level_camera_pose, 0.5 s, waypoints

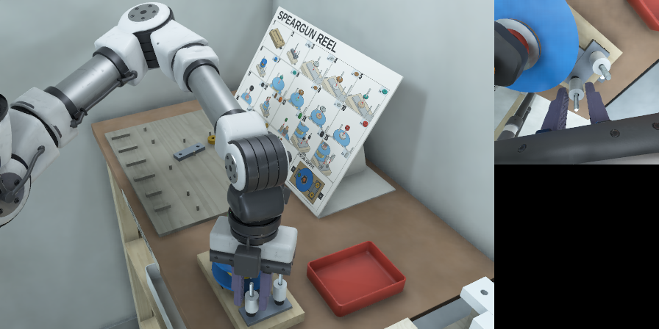R 6 579 478, -3 99 -11, 97 0 -23, 26. Base. Camera 1503, 0 58 81, 100 0 0
R502645370497599489597500477026 B500500500

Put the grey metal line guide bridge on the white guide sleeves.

R501629373498599489598500480066
